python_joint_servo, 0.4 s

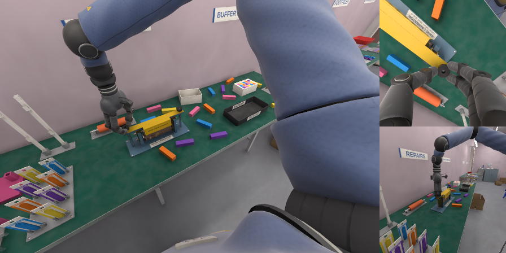R joints 122 11 -117 110 -61 23 50, 664 75 916, 0 0 -100, -72 69 0, 19, tips 0 -22 176, 15 20 177, -15 19 177. Torso joints 553. Base. Camera 132 -32 1371, 66 -26 -71, -36 -93 0
arm.servo_j([2.135, 0.200, -2.034, 1.914, -1.065, 0.404, 0.880])
arm.gripper.move(0.019)
arm.move_thumb(0.000, -0.022, 0.176)
arm.move_index(0.015, 0.020, 0.177)
arm.move_middle(-0.015, 0.019, 0.177)
torso.move(0.553)
base.move(0.000, 0.000, 0.000)

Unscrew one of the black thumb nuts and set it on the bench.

arm.servo_j([2.199, 0.165, -2.116, 1.919, -0.964, 0.440, 0.087])
arm.gripper.move(0.005)
arm.move_thumb(0.000, -0.004, 0.169)
arm.move_index(0.015, 0.005, 0.172)
arm.move_middle(-0.015, 0.004, 0.172)
